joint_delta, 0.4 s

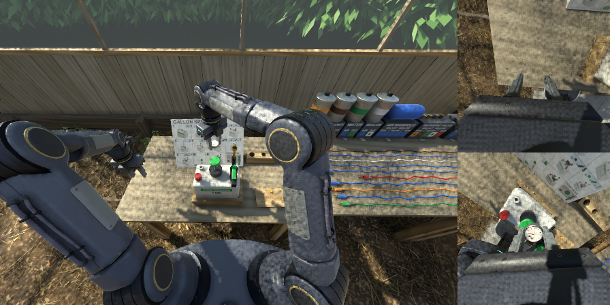R joints -41 48 -8 62 -11 83 -6, 496 61 340, -1 -1 -100, 69 -72 1, 36. L joints 14 26 -15 94 -14 52 -19, 441 421 195, 0 0 -100, 0 -100 0, 44. Torso joints 506. Base. Head 0 49. Camera 51 2 798, 66 0 -75, 0 -100 0

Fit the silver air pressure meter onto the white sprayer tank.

R485627510443508436543464 B500500500
